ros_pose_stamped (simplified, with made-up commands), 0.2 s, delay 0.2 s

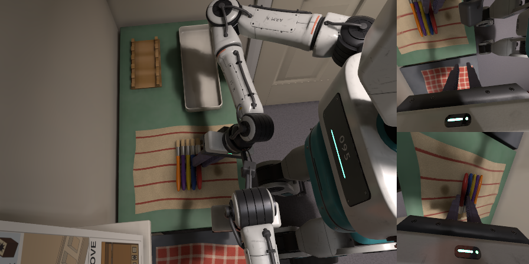R 417 -96 802, 50 -2 -87, 87 -3 50, 19. L 345 98 891, 1 0 -100, -100 4 -1, 24. Base. Camera 423 176 1674, -1 -39 -92, -99 10 -3
right_pose: {position: {x: 0.4166, y: -0.0958, z: 0.8025}, orientation: {x: 0.697, y: 0.669, z: 0.176, w: 0.186}}
right_gripper: {position: 0.0188}
left_pose: {position: {x: 0.3451, y: 0.0982, z: 0.8913}, orientation: {x: -0.693, y: 0.721, z: -0.002, w: 0.001}}
left_gripper: {position: 0.0238}
base: {forward: 0.0000, left: 0.0000, turn_left: 0.000}

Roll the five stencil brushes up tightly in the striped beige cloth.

right_pose: {position: {x: 0.4038, y: -0.1021, z: 0.8354}, orientation: {x: 0.712, y: 0.681, z: 0.116, w: 0.126}}
right_gripper: {position: 0.0219}
left_pose: {position: {x: 0.3451, y: 0.0982, z: 0.8914}, orientation: {x: -0.693, y: 0.720, z: -0.002, w: 0.002}}
base: {forward: -0.0002, left: 0.0000, turn_left: 0.000}
